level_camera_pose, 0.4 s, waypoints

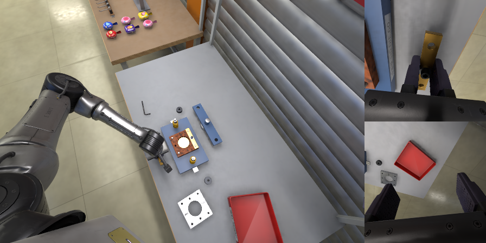R 437 372 -43, 0 100 0, 84 0 -54, 94. L -114 755 172, 0 100 0, -91 0 -41, 20. Base. Head 33 66. Camera 799, 0 91 41, 100 0 0
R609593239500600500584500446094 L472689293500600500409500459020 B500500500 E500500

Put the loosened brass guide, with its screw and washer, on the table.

L472694293500600500409500459010
